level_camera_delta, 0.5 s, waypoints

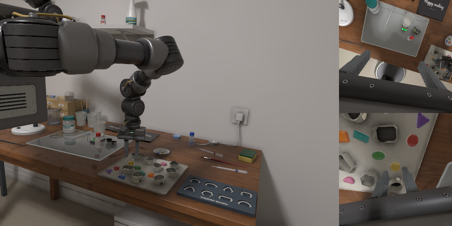R -139 400 916, 0 100 0, -100 0 1, 31. L -467 48 1026, 7 97 25, 96 0 -28, 110. Base. Camera 1209, 1 22 97, 100 -6 0

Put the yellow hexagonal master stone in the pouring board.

R500528500500503500500 L500500500 B500500500
